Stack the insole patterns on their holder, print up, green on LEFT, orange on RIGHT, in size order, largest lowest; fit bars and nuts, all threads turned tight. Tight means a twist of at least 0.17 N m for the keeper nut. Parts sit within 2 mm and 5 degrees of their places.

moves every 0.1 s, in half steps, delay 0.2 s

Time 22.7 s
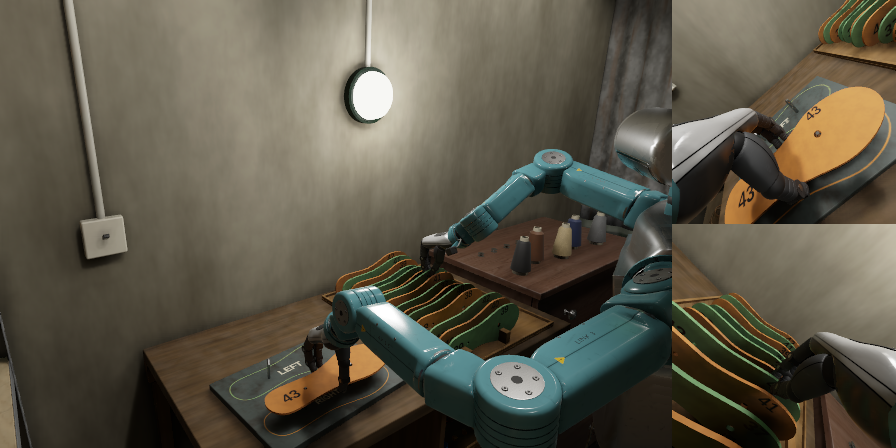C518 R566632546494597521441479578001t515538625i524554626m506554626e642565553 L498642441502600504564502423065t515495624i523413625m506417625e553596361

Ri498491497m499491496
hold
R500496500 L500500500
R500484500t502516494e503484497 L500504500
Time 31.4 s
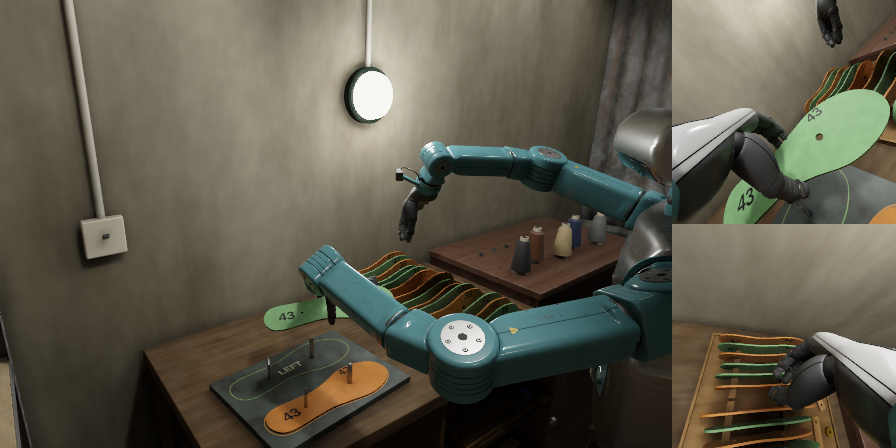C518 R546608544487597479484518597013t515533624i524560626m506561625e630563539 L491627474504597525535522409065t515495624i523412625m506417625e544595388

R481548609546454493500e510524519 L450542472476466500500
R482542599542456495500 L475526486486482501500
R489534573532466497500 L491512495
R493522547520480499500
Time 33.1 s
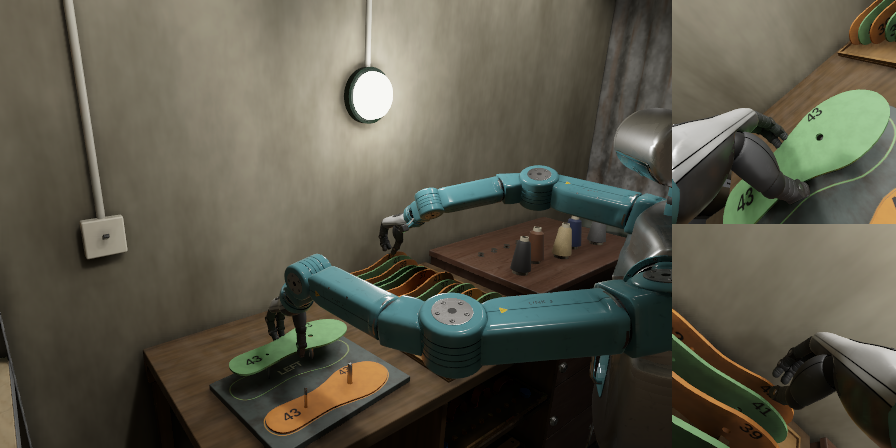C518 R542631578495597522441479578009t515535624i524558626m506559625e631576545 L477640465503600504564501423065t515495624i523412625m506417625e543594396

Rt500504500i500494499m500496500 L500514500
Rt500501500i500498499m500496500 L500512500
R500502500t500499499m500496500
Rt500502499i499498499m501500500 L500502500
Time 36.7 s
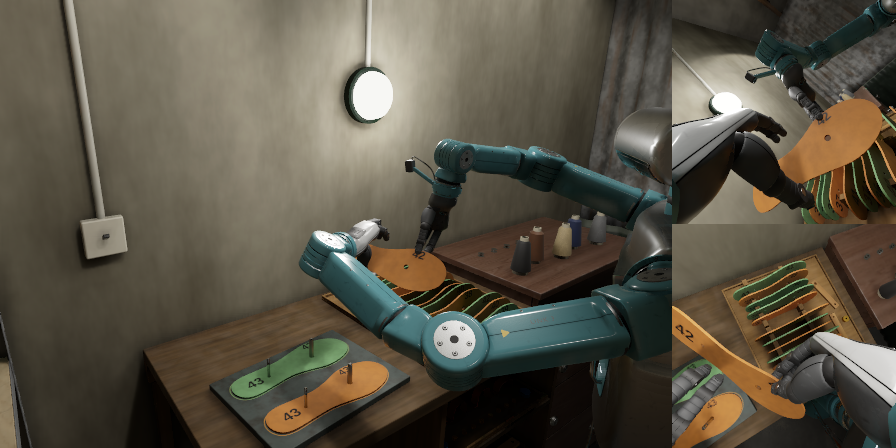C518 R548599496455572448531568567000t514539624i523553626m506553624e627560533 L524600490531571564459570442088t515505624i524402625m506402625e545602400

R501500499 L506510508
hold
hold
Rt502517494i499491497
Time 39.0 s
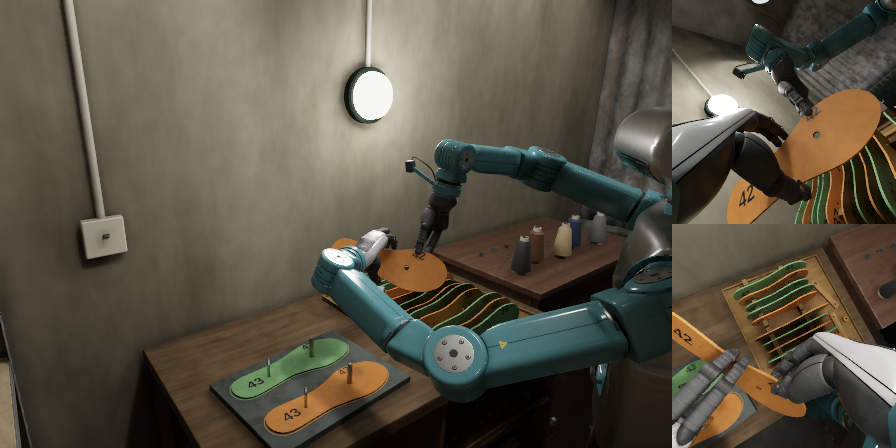C518 R548599495455572448531568567000t515539625i525553626m506553624e627560533 L528606495532566568463574444069t516497625i524412625m506414625e547609400

Lm500505500
Lt500498500i500502500m500501500
Lt500490500i500505500m500503499
Lt500484500i499508500m500505499
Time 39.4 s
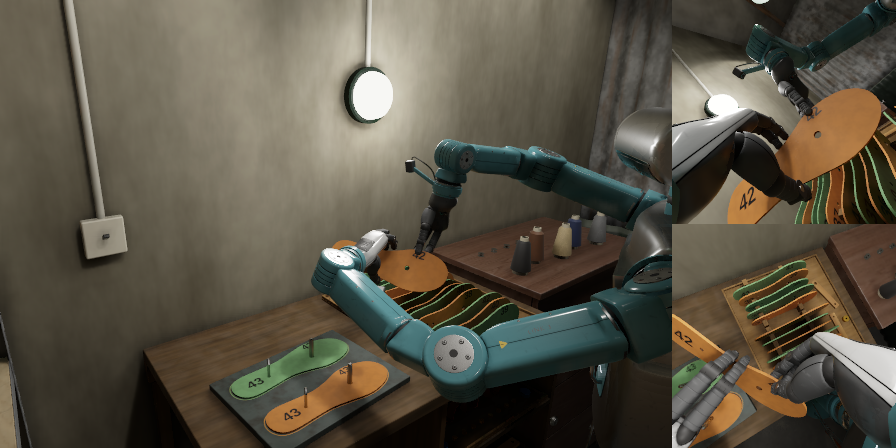C518 R548599495455572447531568567000t515539625i525553626m506553624e627560533 L528606495532566568463574444069t515499625i524411625m506419626e547609400

Lt501485500m500507498
Rt502517493m500495498 Lt501485499i499508500m500509498
Li500508500
hold
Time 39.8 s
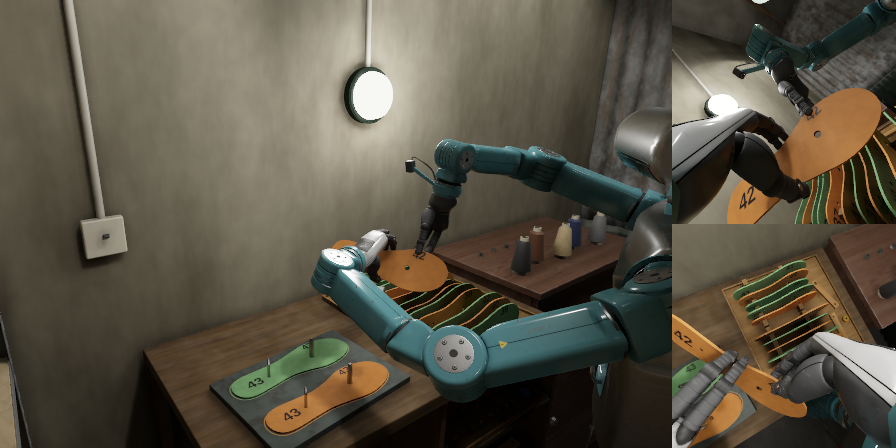C518 R548599495455572447531568567000t515539624i525553626m506554624e627560533 L528606495532566568463574444064t515495625i523414625m506419625e547609400

hold
R499498501t501513495i498493497m499496498 L500498500
R499494501t500504498i499498499m500498499 L500494500
Rt500499500i500501500m500501500
Rt500499500i500502500m500502500
Rt500499500i500502500m500502500
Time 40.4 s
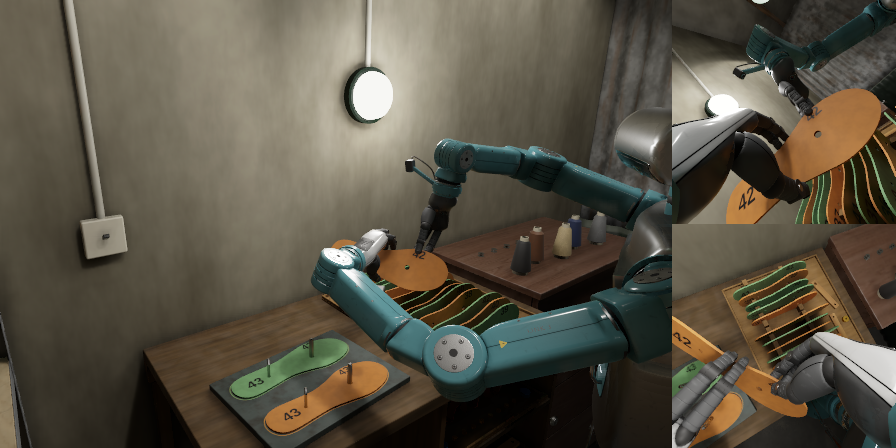C518 R548598496455572447531568567000t514538624i525553626m506554624e627559533 L528605495532566568463574444064t515495624i524414625m506419625e547608400

R500498500t501498500i500503500m500503500
R505490507t501495500i500507500m500505500
R509480516t501495500i499508500m500507501 L499500499500498500500
R517472526503498500500i499505500 L497504492496494499500
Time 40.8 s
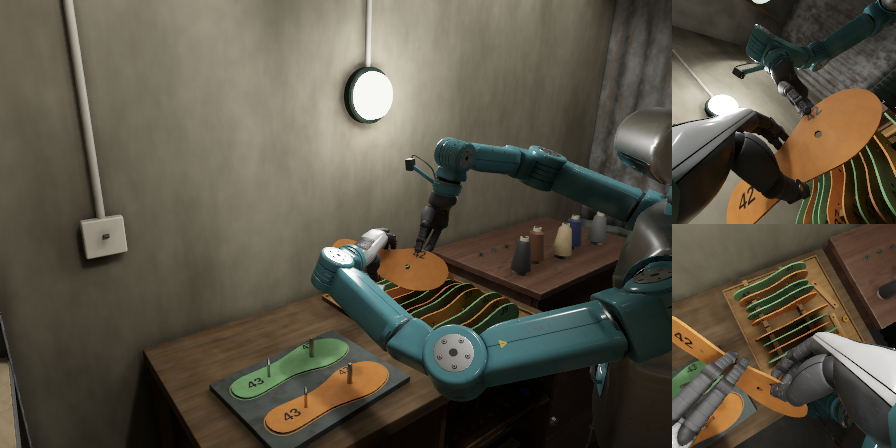C518 R548598496454572448531568567007t515535624i525557626m506558624e627559534 L528605495532566568463574444064t515495624i524414626m506419625e547608400

R524472530507494498500t500499500i499501500m500501501 L490510478489488498500
R535494523520480496500t500501500i500499500 L477524453477472496500e500494425
R549522514534464495500t500501500m500498500 L464536428468458493500e505484392
R563542510548452491500 L453546411460448491500
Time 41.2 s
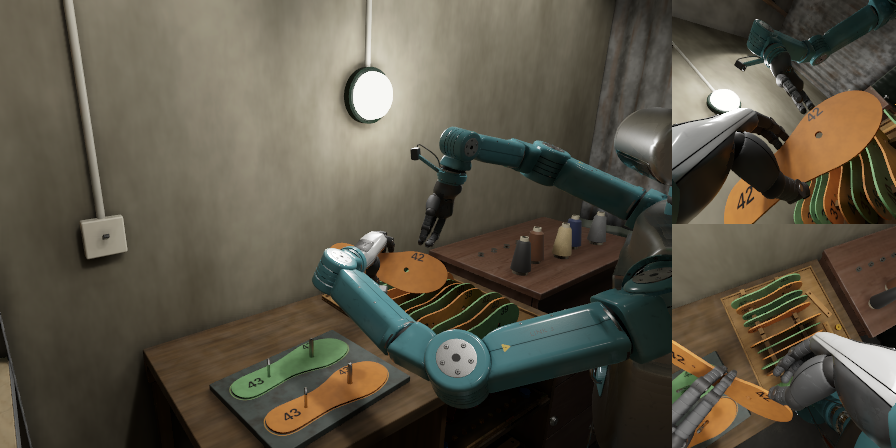C518 R554594502459576450527563573015t515532624i524562626m506562626e631556537 L525608490526572564471569434064t515495624i524414626m506419625e547608392

R573552508556444491500 L450548405455442490500
R577558509557440489500e519486514 L450552402453440490500
R577558509559438488500e518484510 L447552403453440490500
R578560508559438488500e514482505 L446550404453440490500
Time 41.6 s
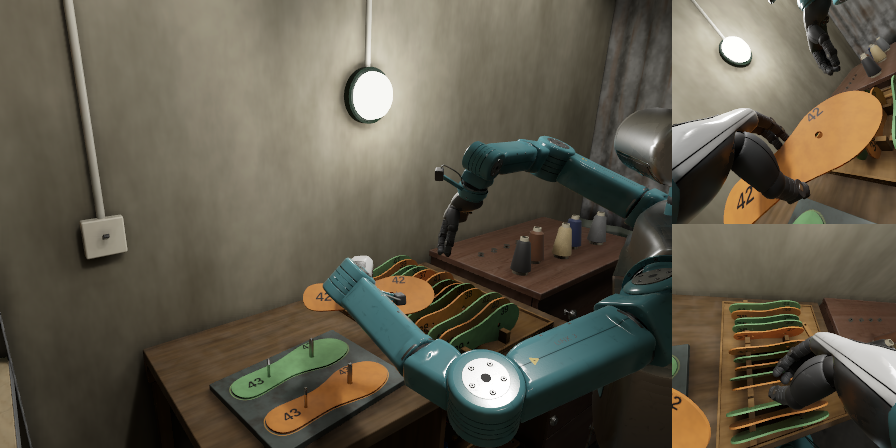C518 R569605504480594471496529596013t515533624i524561626m506561625e635554541 L514619470508589545508545411064t515495624i524414626m506419625e550600369

R578560508557440489500 L446554404453440490500
R574556507553446491500 L449556412457444491500t502485500
R564548503546454490500 L456556426464452492500
R543532503531470492500 L469546448474466496500
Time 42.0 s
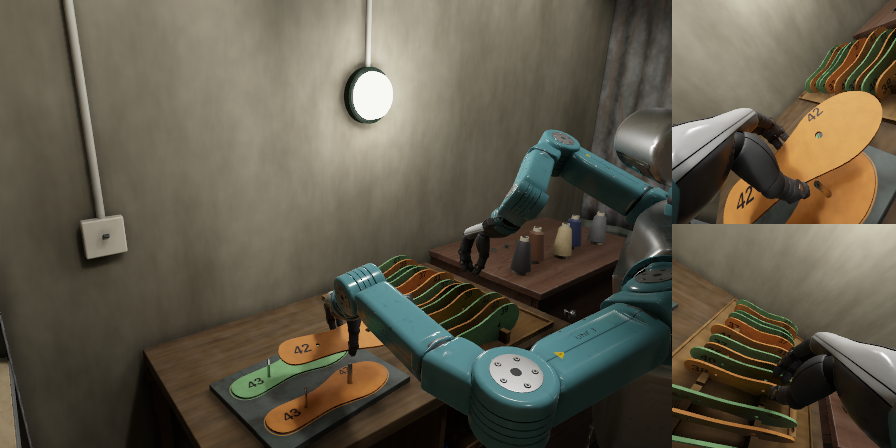C518 R586617508492599507455490589013t515533624i524561626m506561625e637551541 L503631449501599515548512413064t515495624i524414626m506419625e552593361

R523518501517484496500 L481528473484482497500
L495512490
R503502500501498499500 L499504499
R500500500
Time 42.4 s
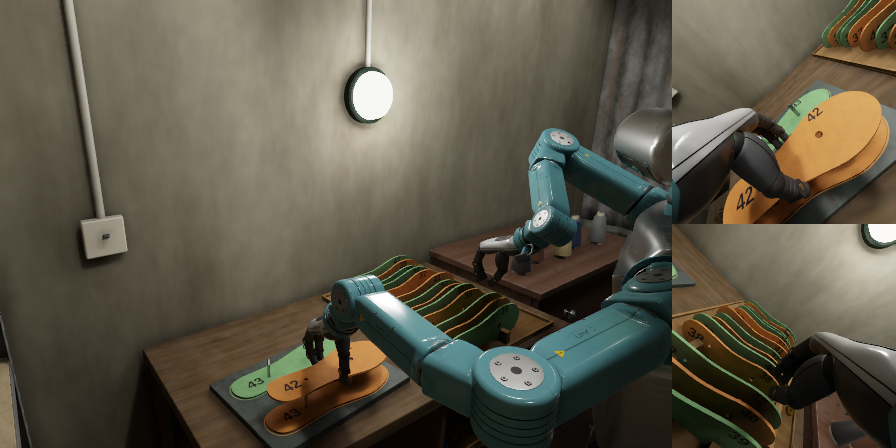C518 R593622508493597522441479578013t515533624i524561626m506561625e636550539 L498638441503600502562500422064t516495625i524414626m506420625e552594361

hold
R500502500
R500512500 L500500500501500499500
R500522500 L500502500503500497500
R500534500 L499504501504500496500
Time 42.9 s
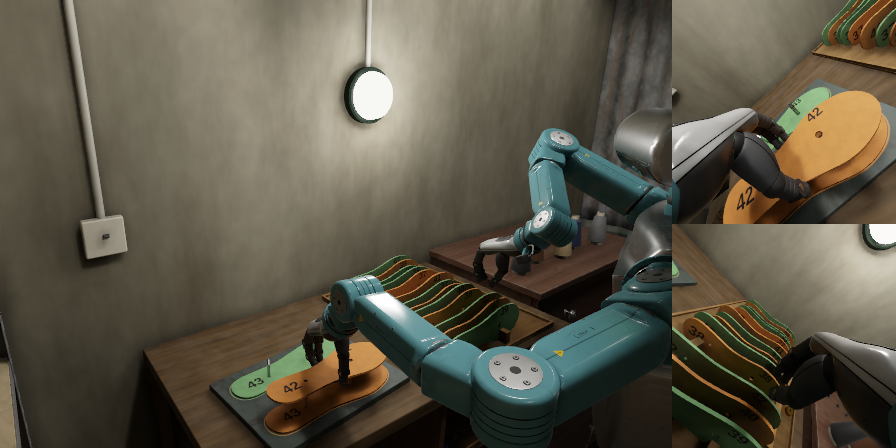C518 R593622508494597522441479578013t515533624i524561626m506561625e635551540 L498638441503600502562500422064t516495625i524414626m506420625e552594361

R499540499499500501500t500503500i500496500m500497500 L499506501504502493500
R501538499t500505500i500494500m500495500e485518492 L500508500
R501530499i500494500m500495500 L500510500501500499500t500484500m500507499
R501518499t500505500i500493500m500494500 L500512500
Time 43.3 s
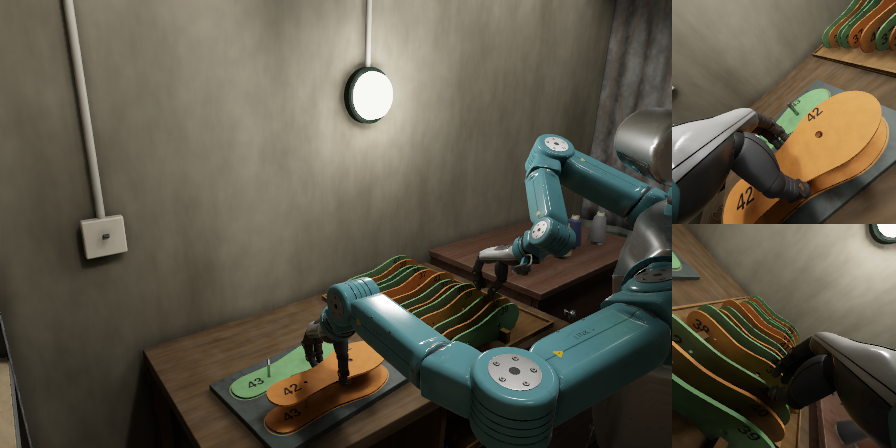C518 R592630508494598521441479578010t515534624i524559626m506559626e632555539 L498639441507600505562500421064t516495625i524414626m506420625e552594362

R500508500t500504500i500494500m500494500 L500514500
R499502501t500501500i499497499m500499500 L500510500
Rt501507498i498496498m500497498 L500506500
Rt502514494i498493496m499495496
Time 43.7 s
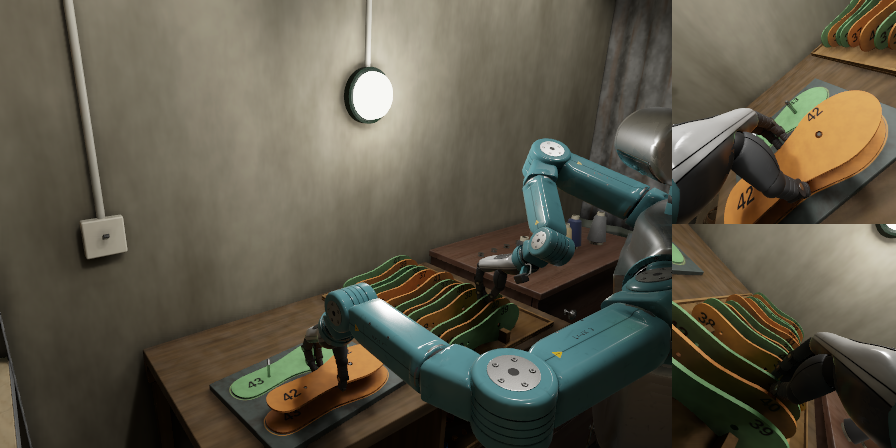C518 R593633508493598521441479578001t515538625i525554627m507554626e631557539 L498642441507600505562500421063t516495625i524414626m506419625e552595362

Rt502518492i498493496m499493495
Rt502517493m499494496
Rt502517494i497490497m499492497
R500496500i498489497
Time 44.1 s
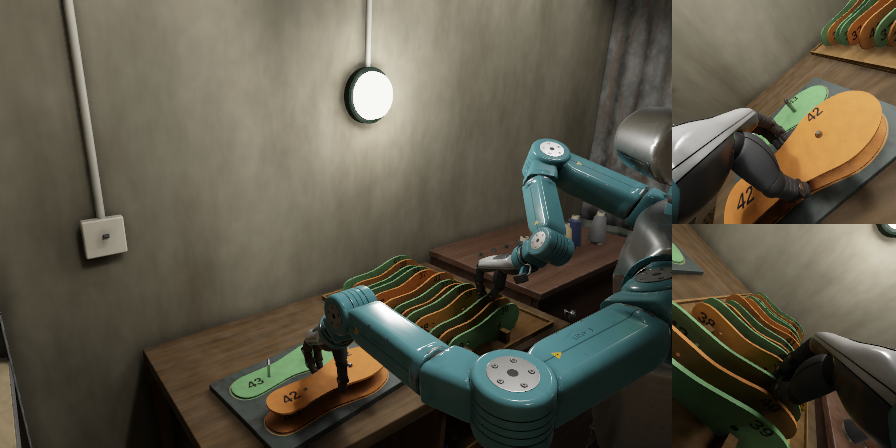C518 R593633508494598521441479578000t515540624i524553626m506554625e631557539 L498643441506600505562500421063t516495625i524414626m506419625e552595362

R500484500i498489496 L500504500
R500466500 L500510500
R500438500 L500518500
R500412500 L500526500t500489500i500505500m500506499
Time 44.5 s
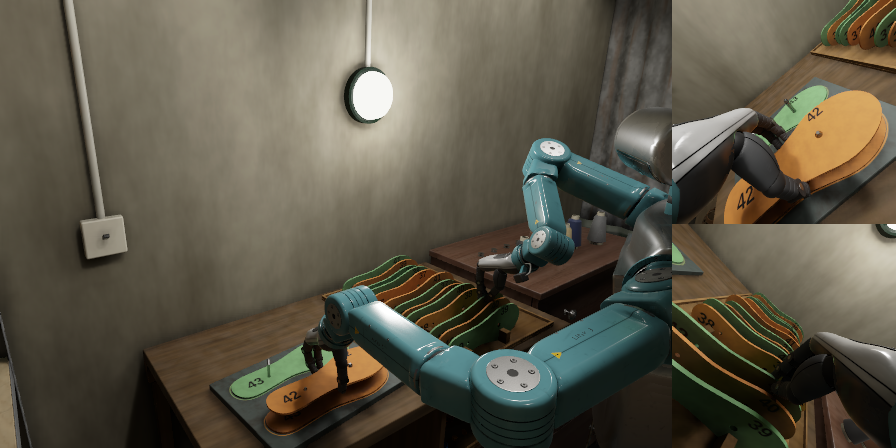C518 R593631508494598521441479578000t515539624i525552626m505553625e633555539 L498643441506600505562500421063t516495625i524414626m506419625e552595362

R496400499497504500500e541442505 L501528501t500496500i500502500m500502500
R486404498490510499500e541440493 L501526501t500501500i500499500m500499500
R464426492476524503500e526456488 L500518500t500501500i500499500m500499500
R443450486462540507500e501486487 L499508499t500501500i500498500m500498500
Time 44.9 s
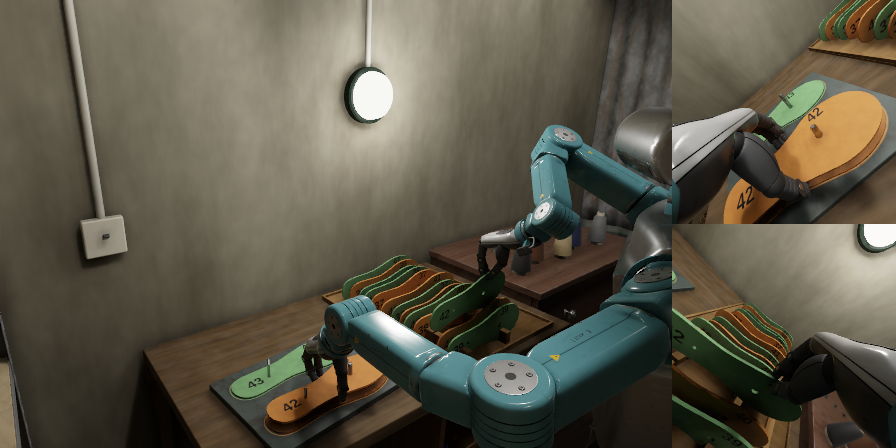C518 R592613508494598519443481580000t515539624i525552626m505553625e641543539 L498649441507600505562500421065t516496625i524414625m507419625e552597362

R425472485451552510500e480516493 Lt500502500i500497500m500498500
R415484484443558511500e468532493 L500500500t500505500i500494500m500492500
R414490483440560511500 L500488500t500508500i500492500m500486500
R415490481441562512500 L500470500t500505500i500493500
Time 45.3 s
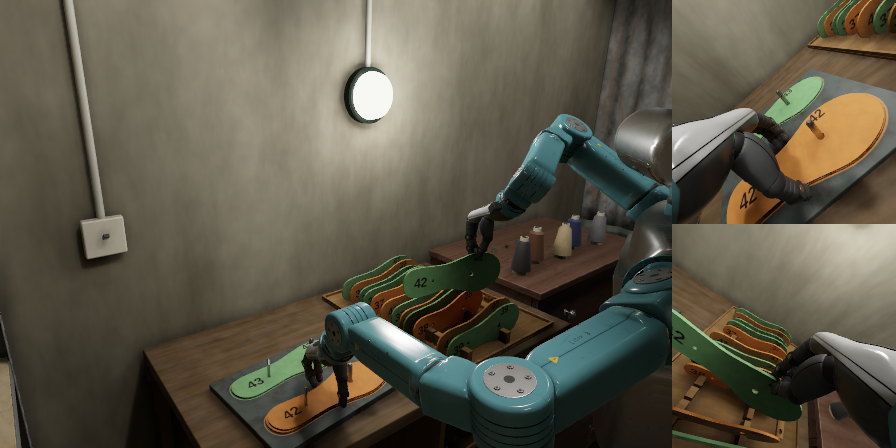C518 R579603504491599492471505596000t515539624i525552626m505553625e638545537 L498650441506600505562500421070t515498625i524411626m507416625e553598362

R417490480441562512500 L501448501501502501500
R418490481443560511500 L506430508504506501500i500498500m500497500
R428492482450554509500 L517424526513520503500m500498500e498478496
R442494484459544510500 L528424544524534506500
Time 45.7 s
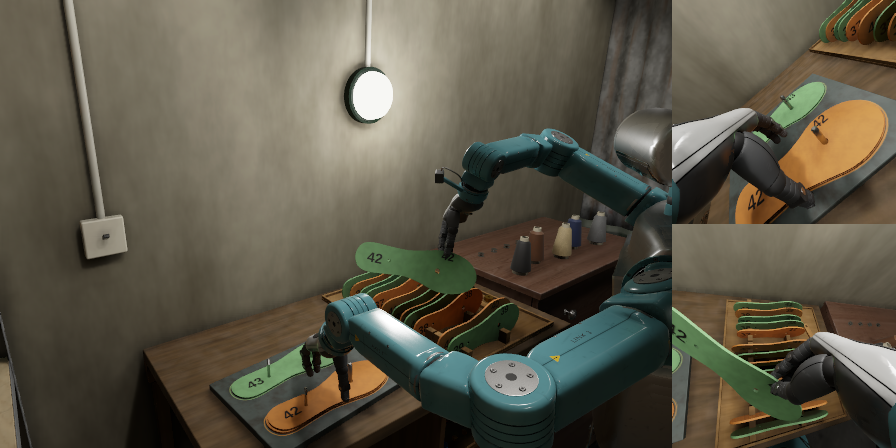C518 R560601499472586458512546588000t515539624i525552626m505553625e630553535 L498642441506600506561501421087t515504625i524402626m507403625e552595361

R465496491475526507500 L539424561535548509500
R484498497489512504500 L546422575543556512500
L547422582546562514500
L546422584546562514500
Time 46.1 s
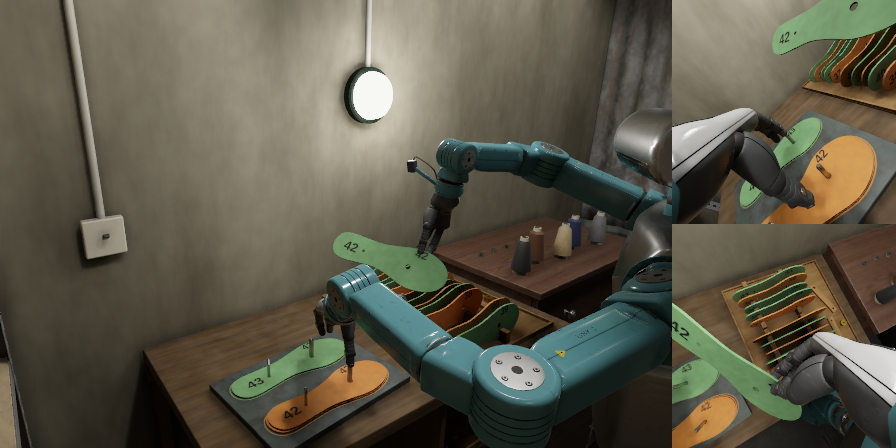C518 R549599496455573448531567567000t515539624i525552626m505552625e627557533 L505626453505597524536521409088t515504625i524402626m507402625e552594362

L546422584548562513500
R499500501499500501500 L548424585546562511500
L546430586545560513500
L543442584540554512500e483508613
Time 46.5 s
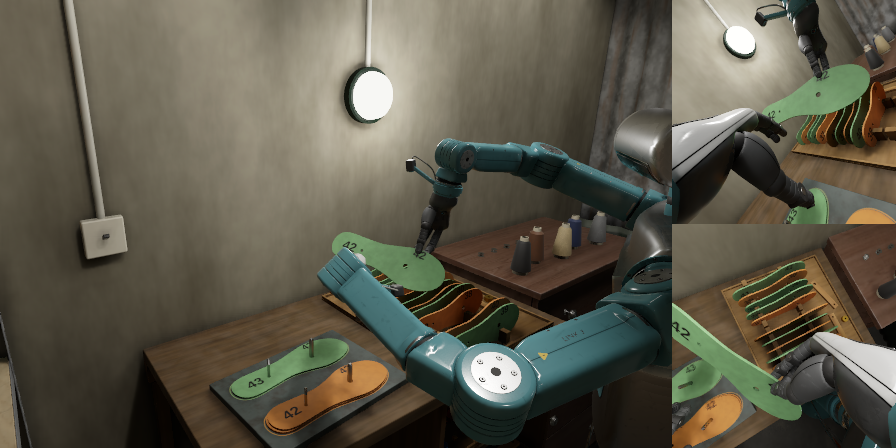C518 R549599496454572448531568567000t515539624i525552626m505552625e627557533 L515608471514584552491553416088t515504625i524402626m507402625e547600377

L539470574530540508500e490502596
L531496559519526506500
L519512538509512502500
L508512521
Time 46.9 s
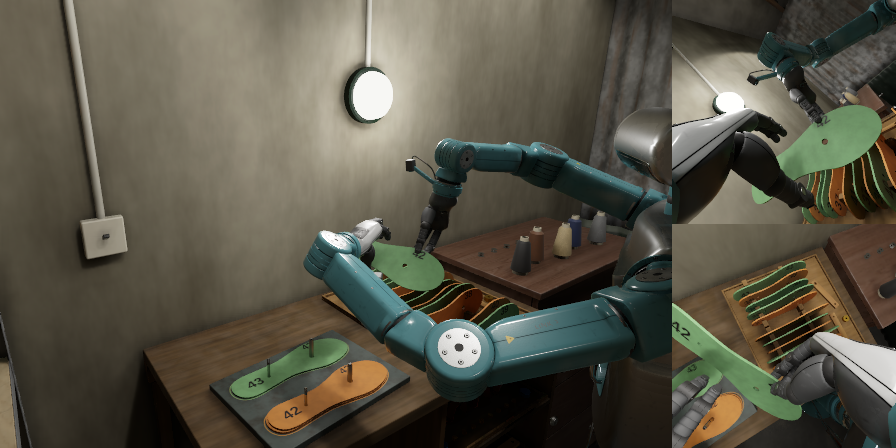C518 R548599496454572448531568566000t515539624i525552626m505552625e627557533 L525598488529571565461570441088t515504625i524402626m507402625e545602397

L503508508
hold
L500502500
hold
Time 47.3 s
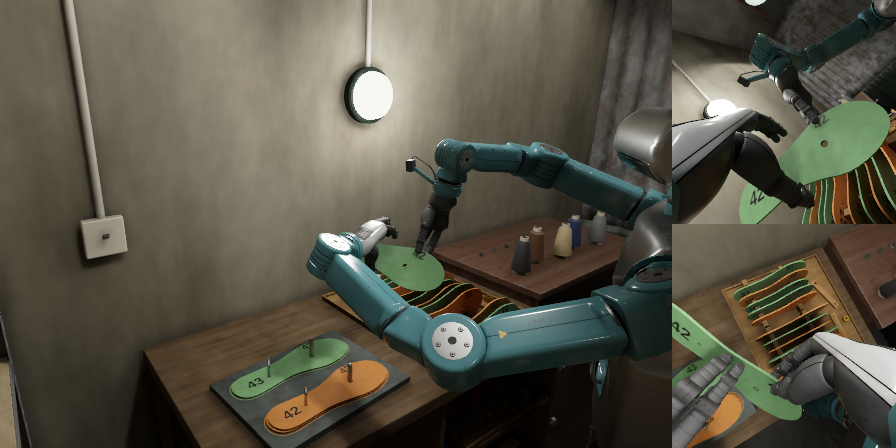C518 R548599496454572447531568566000t515538624i525552626m505552625e627557533 L527600493530569566459572444088t515504625i524402626m507402625e545603400

hold
hold
L502502504500502503500t500498500i500502500
L505506510500502506500t500496501m500503500
L507510514500502506500t500499500m500502500
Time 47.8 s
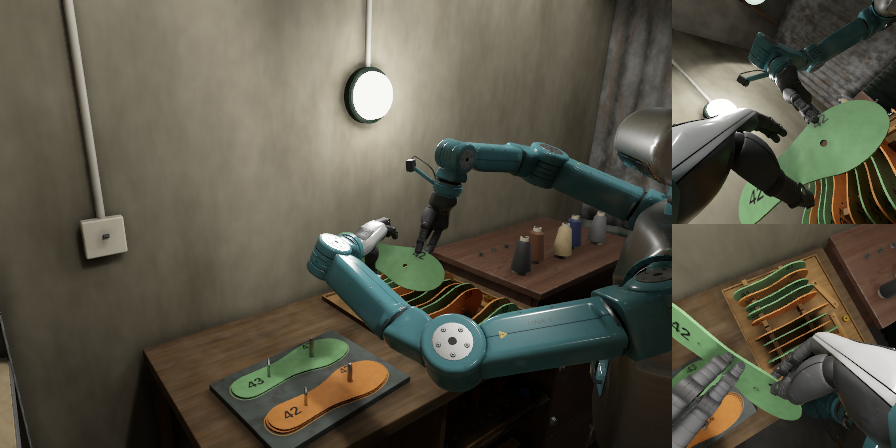C518 R548599496454572447531568566000t515538624i525552626m505552625e627557533 L527600493530569565459571444088t515504625i524402626m507402625e545603400

Rt503518493i496490496 L508514515499502504500t500498500
L505512512t500493500i500503500m500503500
L503508508t500501500i500499500m500501500
L502504504t500496500i500503500m500504500
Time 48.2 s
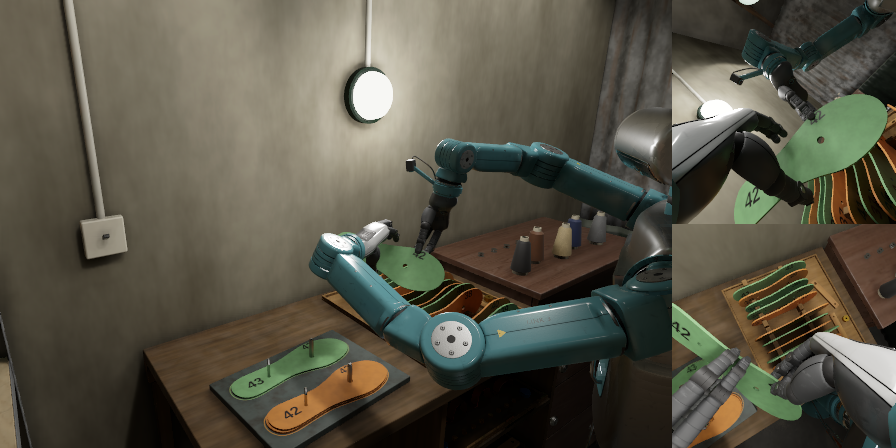C518 R548599496454572447531568566000t515539624i524552626m505552625e627557533 L528603495529571565455570444082t516501625i524404626m507404625e546604402

Rt502519493m501495497 Lt500502499i500501500m500501500
Li500501500
Lm500499500
hold
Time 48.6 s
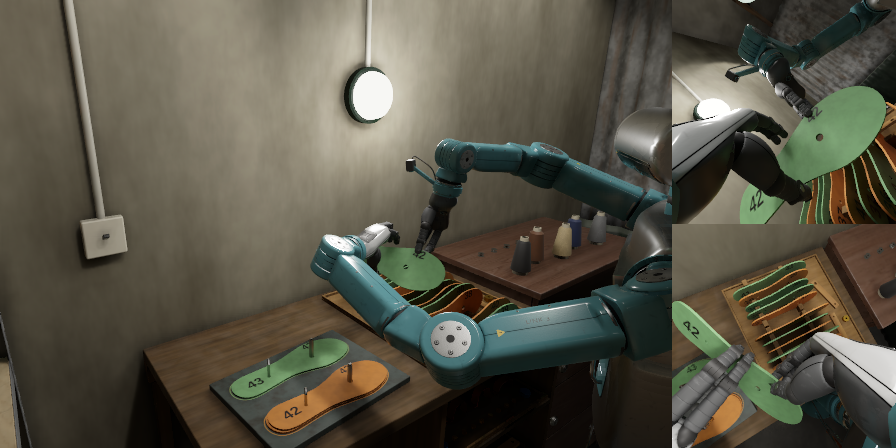C518 R548599496454572447531568566000t515539624i523553626m506552625e627557533 L529603496529571565455570444077t516499625i524406626m507407625e546604402

L500502500498502496500
L501506501498504490500
L502508504496504489500
L502508504496504489500
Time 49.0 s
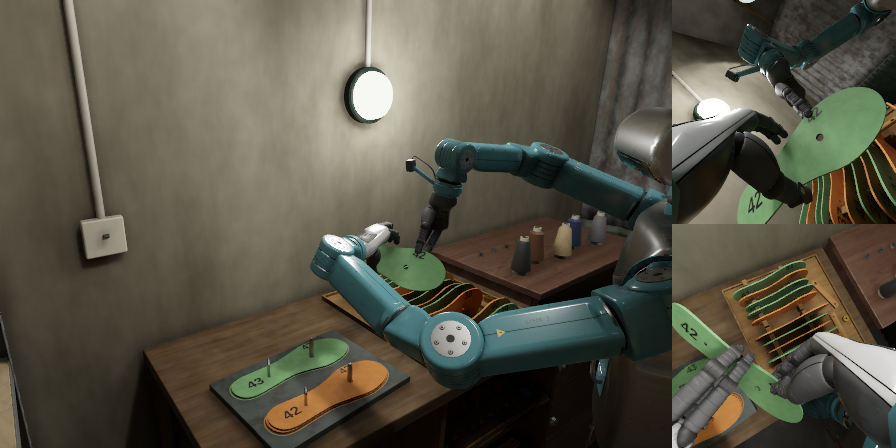C518 R548599496454572447531568566000t515539624i523553626m507552625e627557533 L529604496531570564456570444079t516500624i524406626m507406625e546604404

hold
hold
hold
L500500500t500493500i500504500m500505500
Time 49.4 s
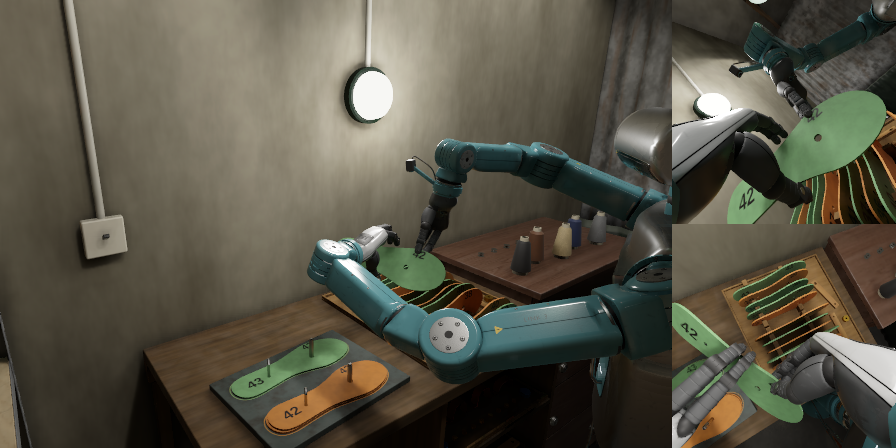C518 R548599496454572447531568566000t515539624i523553626m507552625e627557533 L529605497537569562459572444079t516500624i524406626m507406625e546604406

hold
Lt499494500i500504500m500505500
Lt500498500i500504500m500505500
Li500504500m500505500
Rt502518493m499495498 Li500499500m500505500
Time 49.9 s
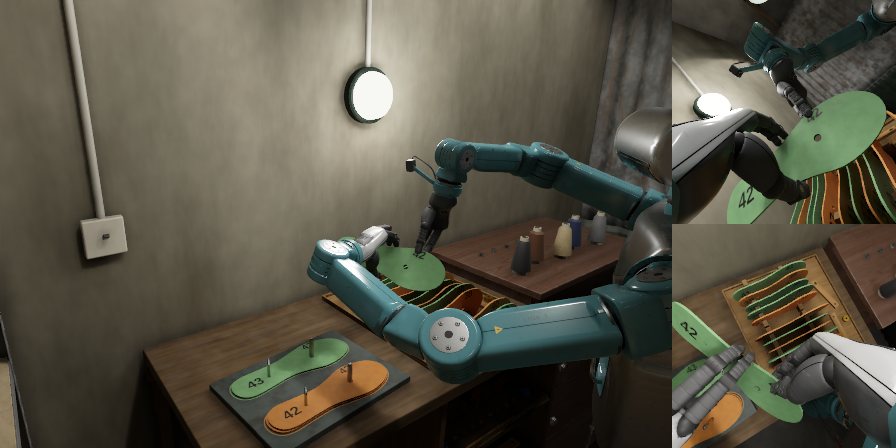C518 R548599496454572447531568566000t515539624i523553626m507552625e627557533 L529605497537569562459572444069t515495624i524410626m506411625e546604406

Lt500499500m500505500
Lt500494501i500502500m500501500
Lt500488500i499506500m500503499
Lt500482499i499509500m500506499
Lt501482499m500508499
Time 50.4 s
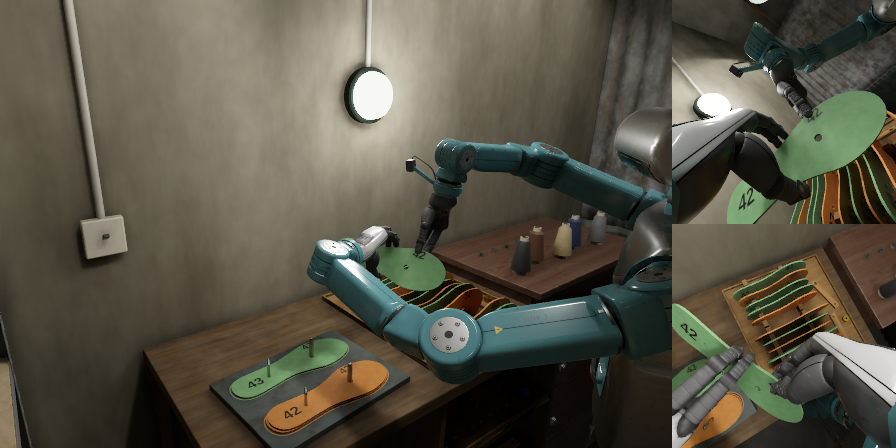C518 R548599496454572447531568566000t515539624i523553626m507553625e627557533 L529605497536569562459572444067t515495624i524411626m506415625e546604406

Li500509500m500509499
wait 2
R500498500t501509497i499494498m499497499 L500496500
R500494500t501500500i500499500m500499500 L500494500
Rt500499500i500501500m500501500
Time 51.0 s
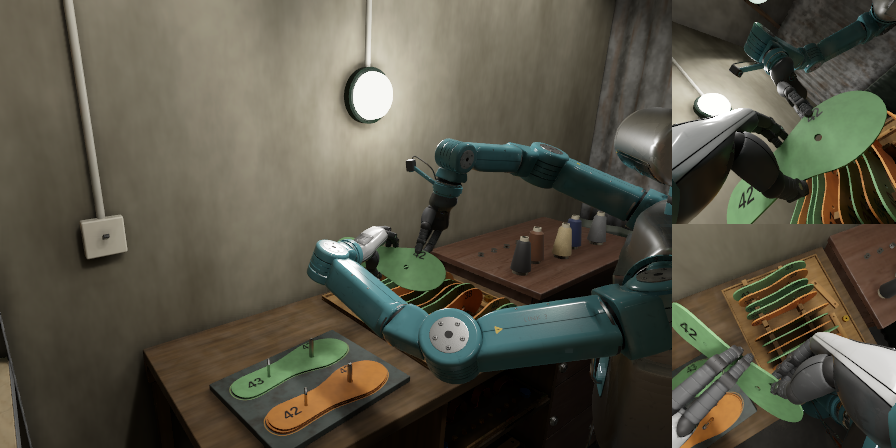C518 R548599496454572447531568566000t515539624i523553626m507553625e628557533 L529605497536569562459572444065t515493624i524412625m507415625e546604406

Rt500499500i499502500m500502500
Rt500499500i500503500m500503500
R501500501t500498500i500503500m500503500
R506490508t500493500i500509500m500507500
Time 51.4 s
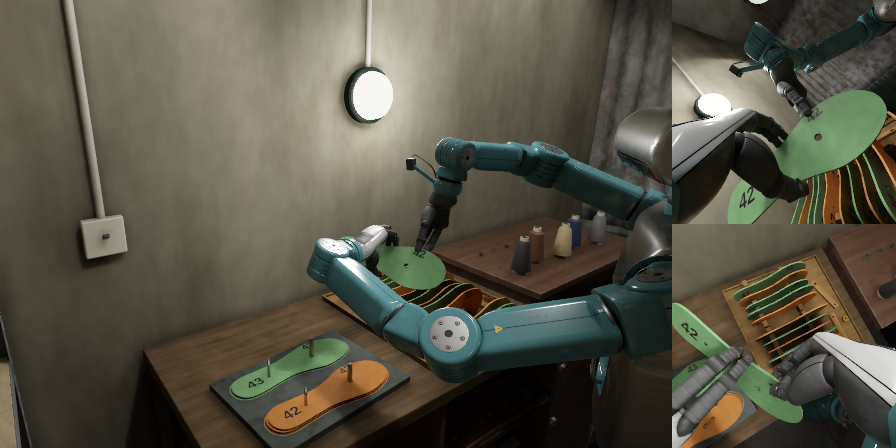C518 R548598496454572447531568566004t515536625i523556627m507555625e628557533 L529604497537569562459572444065t515493624i524412625m507415625e546604406

R512480516t500495500i500507499 L499500499499498499500
R517472526503498500500i500504499m500505500 L494504495496494499500
R520474534507492498500t500501499i501499499m500501500 L482510487491486498500
R521494543520480496500t500502500m500499500e518484513 L457524473480470496500
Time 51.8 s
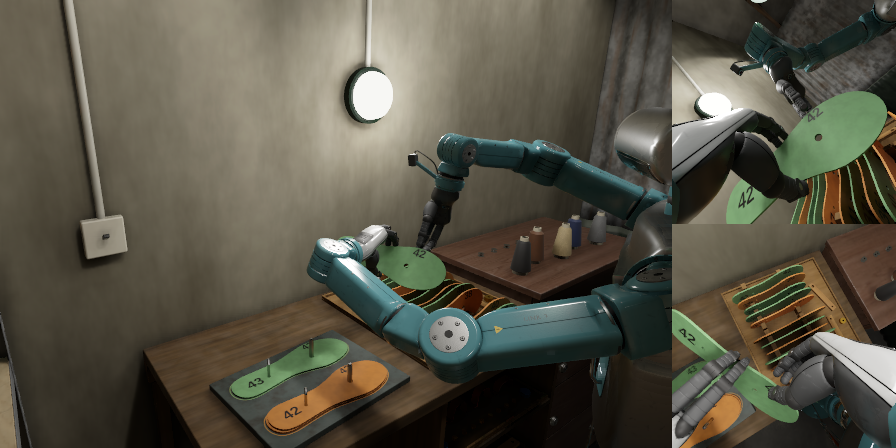C518 R551594499454572448530568567016t515531625i523563626m507562625e630555536 L529604496536570562461571442065t515493624i524412625m507415625e546604405

R520520550532466494500t500501500e513492512 L435538459467454495500
R522542560545452492500e512496513 L420548448460442494500
R525554568555444490500 L412550443457436494500e497468428
R527558572559440491500 L407552442454434494500
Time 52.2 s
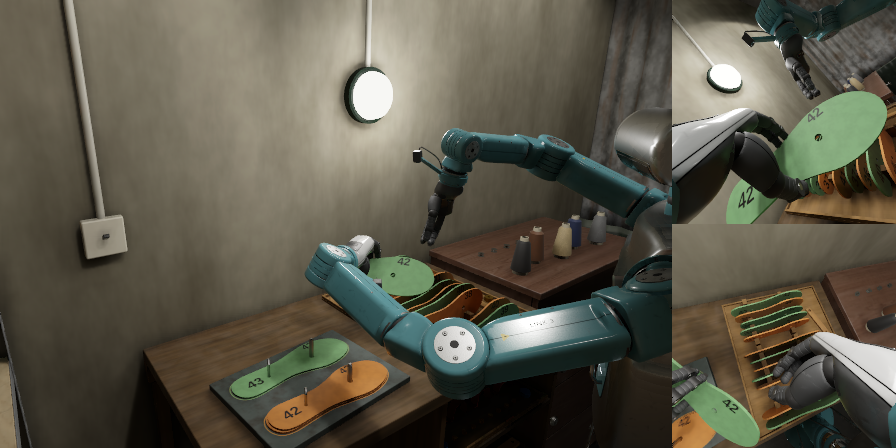C518 R556598510469584456515550585013t515533625i524561625m507561625e633553539 L515612488520582554485557419065t515493624i524412625m507415625e545603392

R528558571560440489500 L407552442454432494500
R530560569560440489500 L406556443454432494500
R530560569557440489500 L406556446456434493500
R529558563553444491500 L412558452457438494500
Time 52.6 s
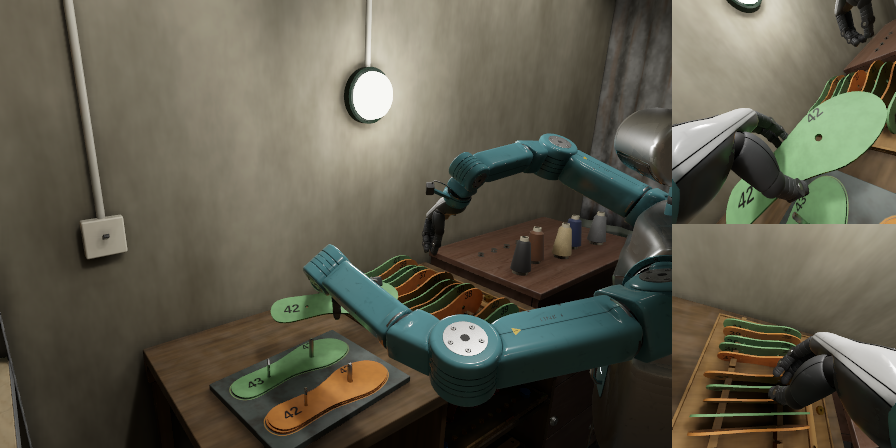C518 R563611526490599488475509596013t515533625i524561625m507561625e638554544 L495625475504596529530527409065t515493624i524412625m507415625e544595385

R526550555548452491500e525498523 L424558459461446495500
R518534537532468494500 L447546472473464497500
R510518519517482496500 L472528483486480498500
R505510507507492498500 L490514494494492500500
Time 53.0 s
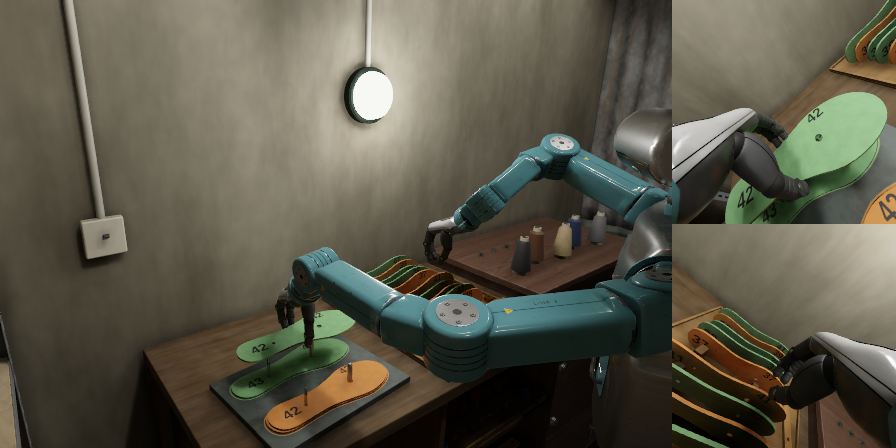C518 R568621539495598519444481580013t515533625i524561625m507561625e642554549 L479636466501600504563503423065t515493624i524412625m507415625e543591393

hold
R500500500 Lt502483499m499508499
hold
R500500500
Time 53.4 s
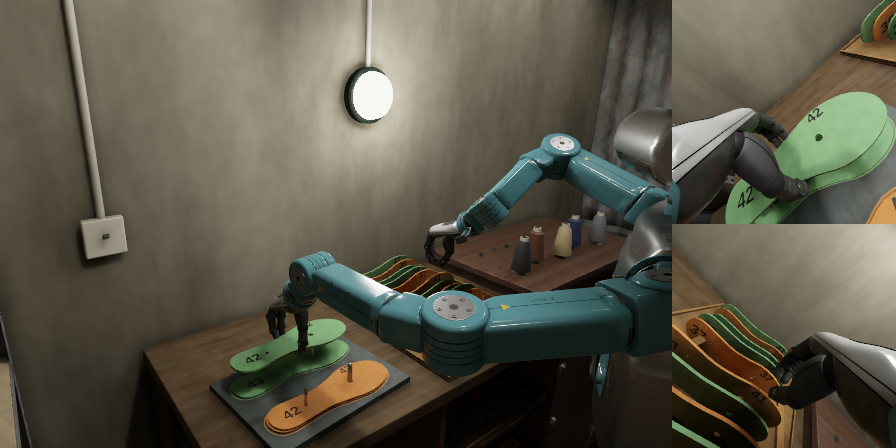C518 R569623540495597522440479578013t515533625i524561625m507561625e643555549 L477638465501600502566501425065t515493624i524412625m506415625e543591394

R499510501 L500502500
R499522501
R499534501 L500504503500500497500
R500540500t500503500i500498500m500497500 L500506503
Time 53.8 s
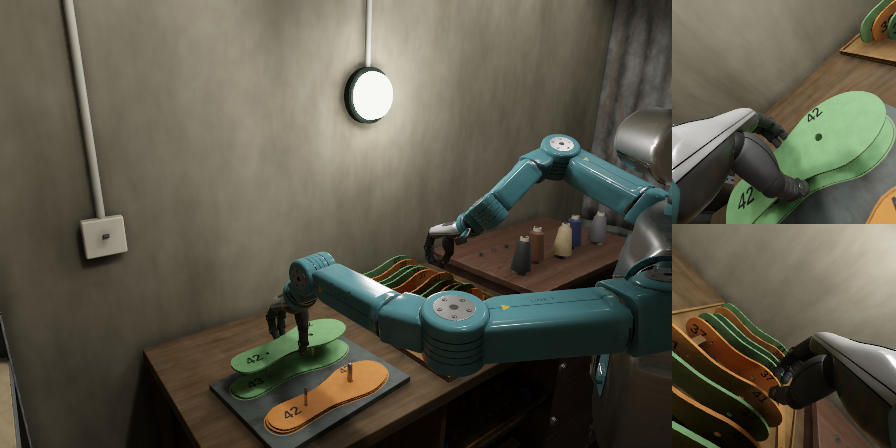C518 R569625540495597522441480578013t515533625i524561625m507561625e642556549 L477639465501600502566501425065t516493624i524412625m506416625e543592394

R500538500t500505500i500496500m500495500 L500508503501500499500
R499530499t500505500i500496500m500495500 L500510500
R499518499t500505500i500495500m500495500 L500512500
R500508500t500505500i500495500m500495500 L500512500
